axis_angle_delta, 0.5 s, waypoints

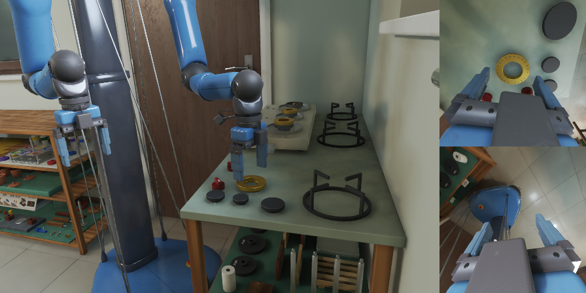R 215 -220 129, 0 0 -100, 0 -100 0, 94. L 487 101 52, 0 0 -100, 9 -100 0, 94. Base. Camera 1010 -464 384, -71 63 -32, 68 73 -7

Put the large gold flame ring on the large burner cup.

left position: 0.0 0.0 -3.6; rotation: -0.54 -0.51 -0.67 0.1
base: 0.0 0.0 0.0
